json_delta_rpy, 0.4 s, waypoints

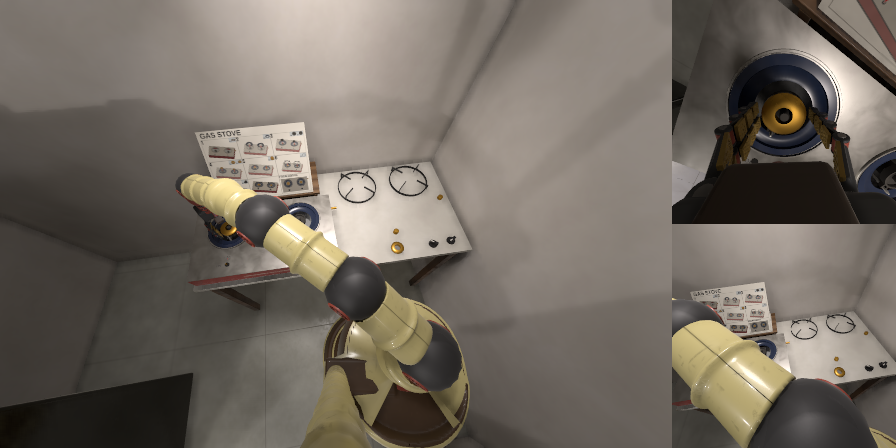R 481 671 107, 1 0 -100, 71 -71 1, 80. Base. Camera 43 203 955, 48 1 -88, 3 -100 1

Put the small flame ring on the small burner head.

{"arm": {"position": {"x": -0.2, "y": -16.3, "z": 26.7}, "grip": 0.54}, "base": {"forward": -0.2, "left": 0.2, "turn_left": 0.0}}
